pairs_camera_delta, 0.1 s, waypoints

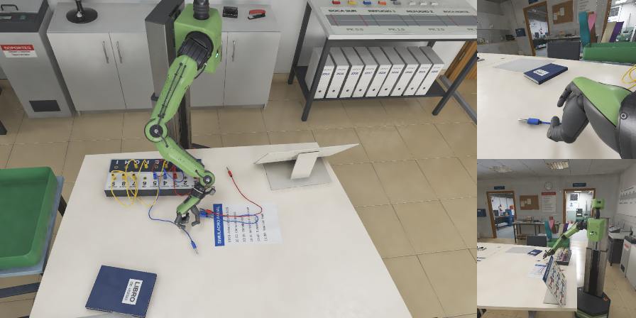R -210 291 1433, 9 97 23, -92 17 -35, 13, tips 17 27 106, 17 67 108, 6 44 74, -10 40 66. Base. Camera 1358, 8 -63 -77

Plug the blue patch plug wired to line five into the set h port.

position x=+9 y=+28 z=-1 rotation rx=+3.0 ry=-3.0 rz=-4.3 grip=+1 thumb thumb_x=+0 thumb_y=-1 thumb_z=+0 index index_x=+1 index_y=+0 index_z=-1 middle middle_x=+0 middle_y=+0 middle_z=+0 ring ring_x=+0 ring_y=+0 ring_z=+0 | base forward=+1 left=+0 turn_left=+0.0
